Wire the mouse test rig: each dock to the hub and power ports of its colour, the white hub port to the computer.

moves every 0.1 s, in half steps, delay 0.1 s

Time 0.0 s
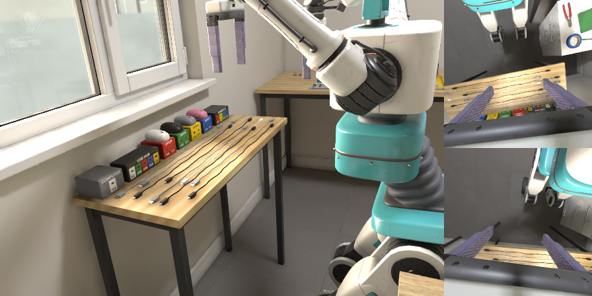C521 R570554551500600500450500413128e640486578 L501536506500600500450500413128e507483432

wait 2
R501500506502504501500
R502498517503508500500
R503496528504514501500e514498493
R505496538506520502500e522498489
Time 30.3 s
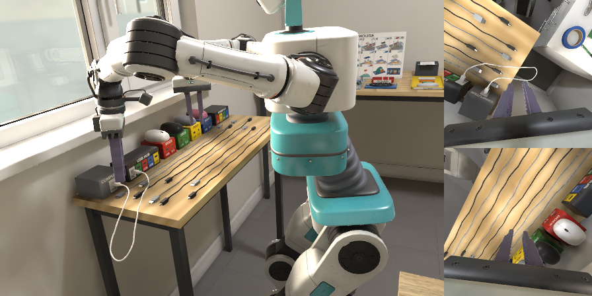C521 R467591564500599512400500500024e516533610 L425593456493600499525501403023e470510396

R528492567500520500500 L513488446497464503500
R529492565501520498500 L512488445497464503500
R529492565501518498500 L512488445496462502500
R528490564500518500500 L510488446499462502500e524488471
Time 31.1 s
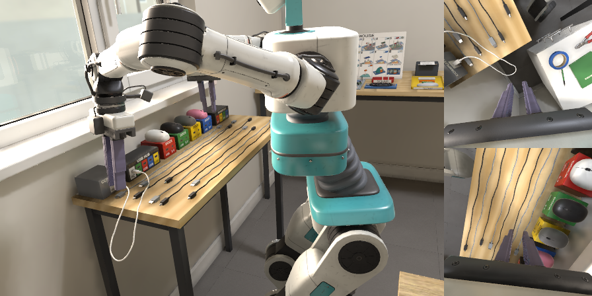C521 R478588588503599511403500525024e539534619 L430588435491599492567500426023e480507381

hold
L500500500 B499500501
B493500507
B482500519
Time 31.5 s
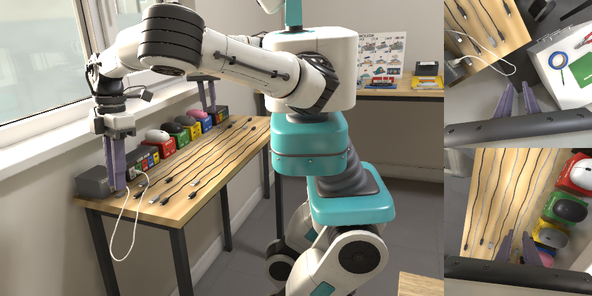C521 R478588588504599512403501525024e539534619 L430588435491599492568500426023e480507382

B470499533
R503498497 L504498498 B458498546
L503500497 B449497556
B442497564
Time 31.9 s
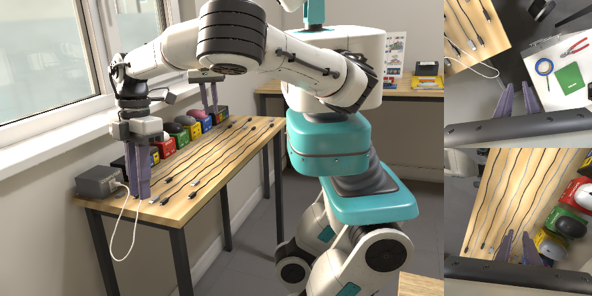C521 R481588576503599512401501514024e538534615 L450588419492599491575500434023e501507374

R500498500 B438497569
B436496570
R500500500 L500498500 B438496569
L502498501500500500500 B441496566
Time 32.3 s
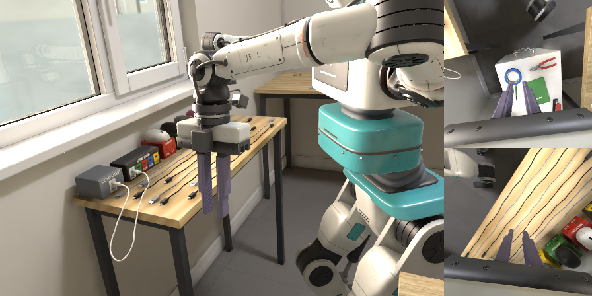C521 R489588559500599512400501496024e537534606 L487588398494599490586500449023e551507362

B447497559
L499500502 B455497550
L496500502 B466498538
B478499525
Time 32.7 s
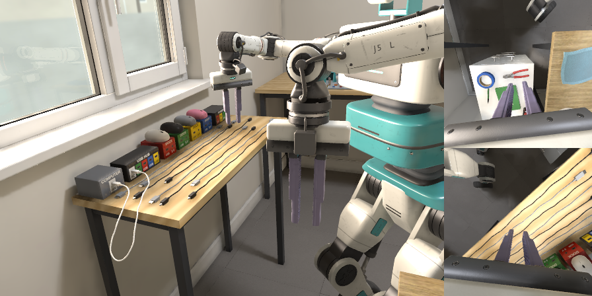C521 R500588543498599512403500478024e539534599 L528588385495599489594501466023e597507361

R497502500 B490500512
R499502502 L496502502 B498500498
L496502502 B501500485
B501500473
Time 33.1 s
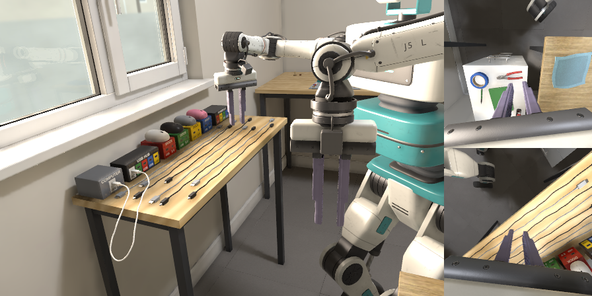C521 R503588540497599512404500473024e540534598 L537588384496599489595501470023e608507362

R500500503 B500500463
L500500500 B500500453
R502500501 L499500502 B499500444
R502500501 L499500502500502500500 B499500436
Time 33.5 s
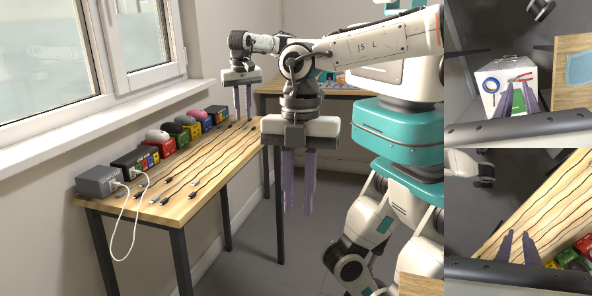C521 R510588556499599512401501486024e552534606 L524588396495599489591500458023e594507365

B500500430
L499500502 B500500425
L499500502 B500500423
B500500423
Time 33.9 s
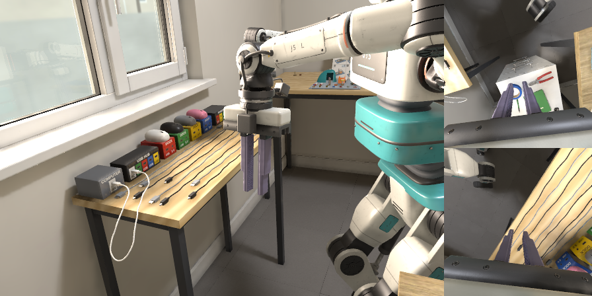C521 R528588580501599512400501508024e578534619 L506588421493599491579500438023e569507375

B500500424
R500500500 B500500427
B500500433
B500500439
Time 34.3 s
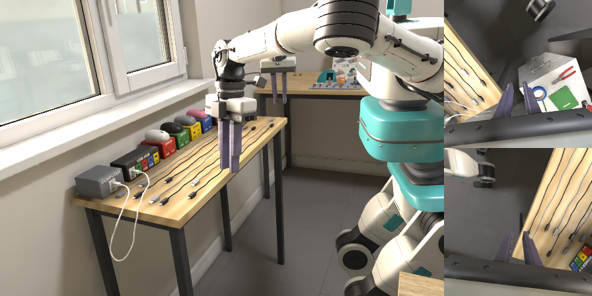C521 R551588600504599511405500530024e610534627 L494588450491599492563500422023e544507391

B500500447
B500500457
R498500499 L500500497 B500500468
B500500478
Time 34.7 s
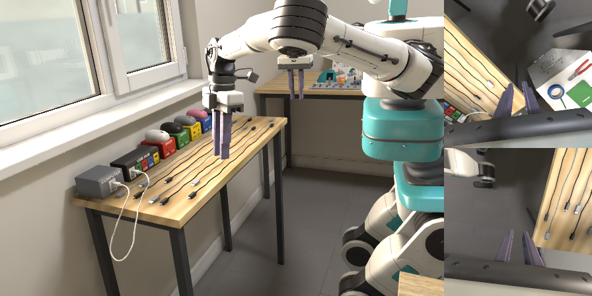C521 R568588610506599510410500544024e633534628 L490588470490599494551500414023e529507406

R498500499 B500500490
R498500499 L500500497 B505500498
B515500501
B529500500
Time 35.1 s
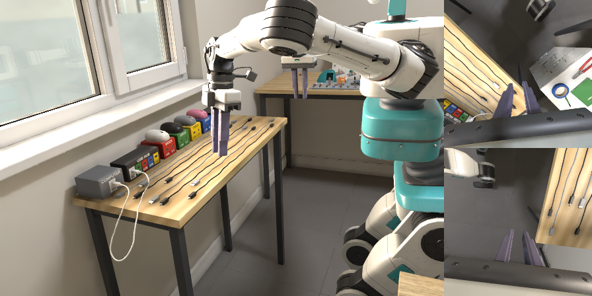C521 R571588611506599510411500547024e637534628 L489588474489599494548500412023e525507410

R496502502 L497504503 B541500500
B551500499
B558500499
B562500499
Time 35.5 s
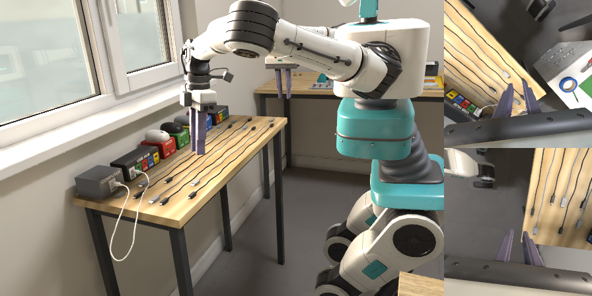C521 R553588619506599511412500547024e622534634 L470588481489599495548501412023e510507416

B563500500
B562500500
L500500500500498500500 B557500499
B549500499
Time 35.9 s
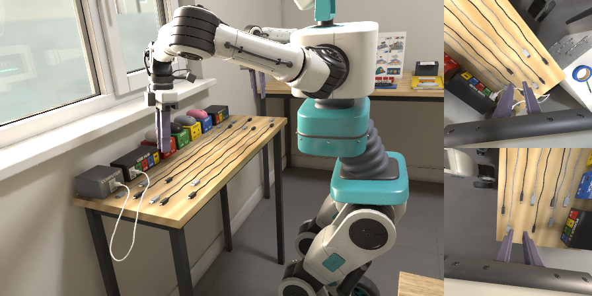C521 R530588628506599510412501547024e597534644 L448588491489599494548500412023e485507426

B540500499
B529500500
L501498498 B516500500
hold
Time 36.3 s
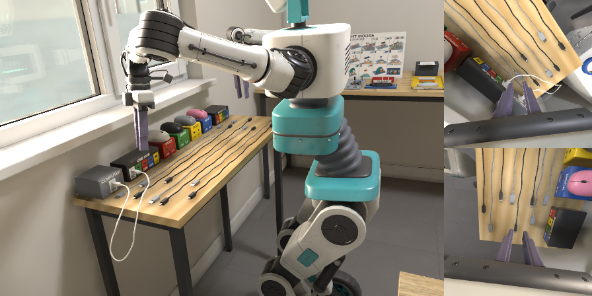C521 R512588636506599510412501547024e580534651 L430588498490599494549500413023e467507434

hold
hold
hold
hold
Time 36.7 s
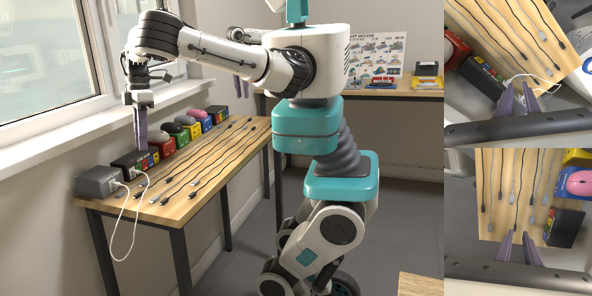C521 R513588635506599510412501547024e579534651 L430588498489599494548500413023e467507434

hold
R493510502 L500512497500486500500
R483522504 L498524496500472500500
R476528507500498500500 L497530497500468500500
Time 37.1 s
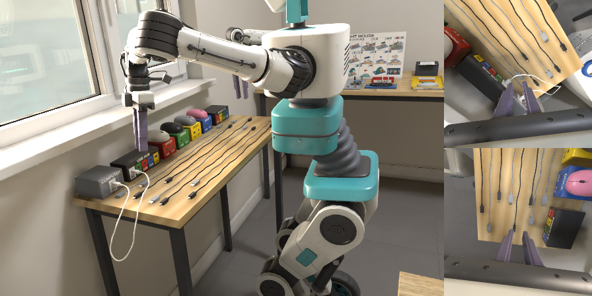C521 R512589636506599510412501547024e579534652 L430590498490599494555500416023e466507434

R476530507 L497528497500468500500
R474532507 L498528496500466500500
R474534507 L498530496500466500500
R474534507502498501500 L498530496500468500500e491522505
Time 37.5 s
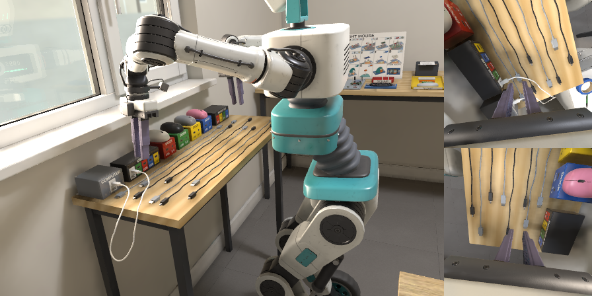C521 R506596637506599510411501546024e574536651 L429596497492599491574500433023e465509436

R475530508 L500528497500468500500e490524502
R478528505 L498528496500468500500
R481524505 L497526497500470500500
R487514503 L500518497500480500500
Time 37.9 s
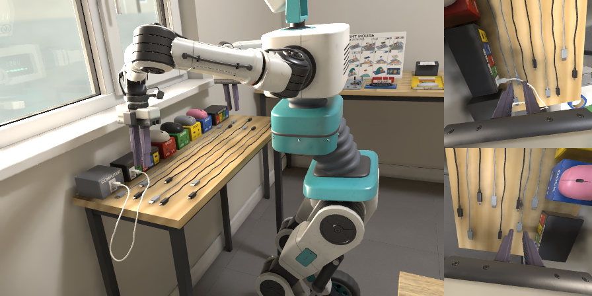C521 R501603639506599511411500545024e570538651 L429602496494599489588500452023e463514438

hold
hold
hold
R503524500499498502500
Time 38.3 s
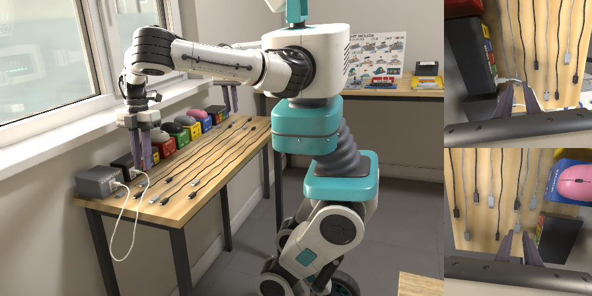C521 R500604639506599511411500545024e569539651 L429604496495599489591500458023e462515438

R504546498499496502500
R503550500
R500540500
R498530499
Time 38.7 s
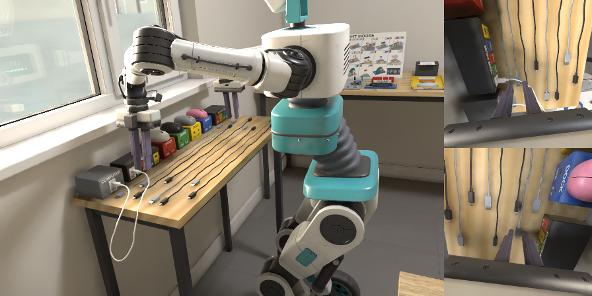C521 R500612639505599511410500544024e570541651 L429604496495599489591500458023e462515438

R498522499
R500512500
hold
hold
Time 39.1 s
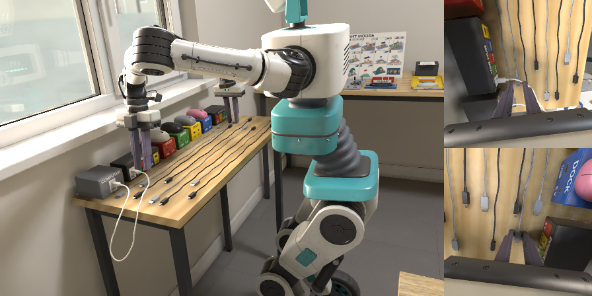C521 R500616639505599511410500544024e569542651 L429604496495599489591500458023e462514438

R500500500500500500476
hold
hold
hold
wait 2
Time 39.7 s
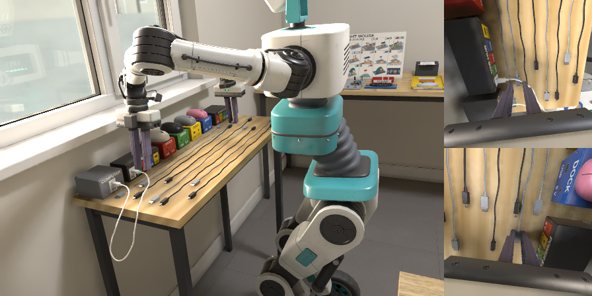C521 R500616639505599511410500544015e569542651 L429604496495599489591500458023e462515438

hold
hold
R505468507 L507500516
R509438518 L516500531500502500500
R514428527 L523500542
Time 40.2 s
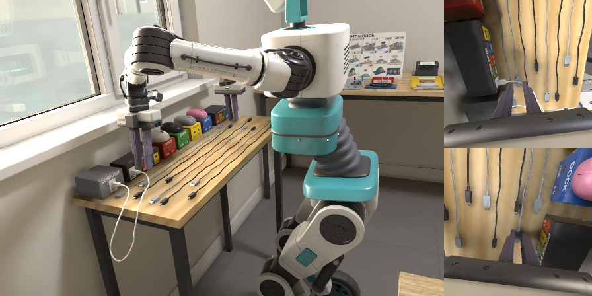C521 R501612640505599511410499544015e570542651 L430604498495599489590500457023e462514439

R519436536 L524500546500502500500
R523454547 L524500546500502500500e494490539
R527474553 L524500546500502500500
R526488547 L521498543500502500500
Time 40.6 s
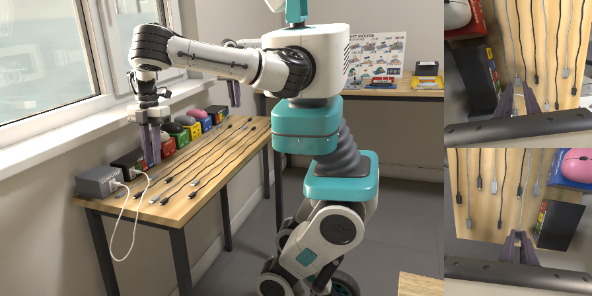C521 R505600648505599510410500544015e576538652 L435604508495599489590500456023e460513446

R519498536 L518500535
R511500522 L510500519
hold
L500500500
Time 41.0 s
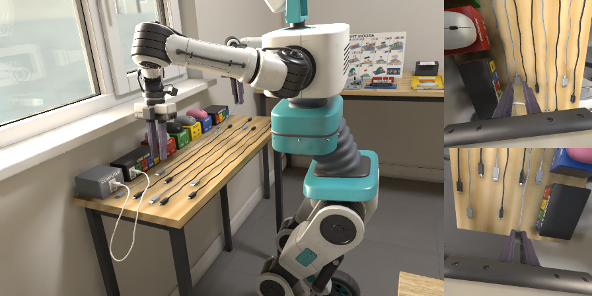C521 R509599655505599510410500544015e580537652 L438604514495599489590500455023e459513453

hold
L499504502
L499524502
L499544504
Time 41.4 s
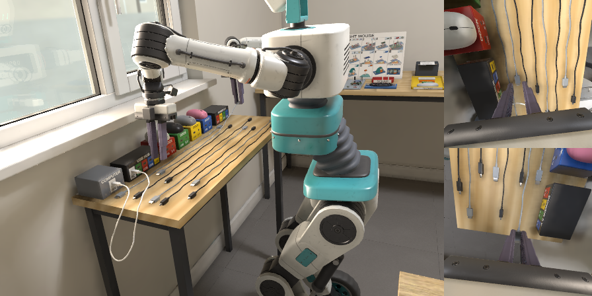C521 R509599655505599511410500544015e580537652 L438604514495599489589500455023e459513453

L499548504
L499540502502502501500
L500530500
L501522498
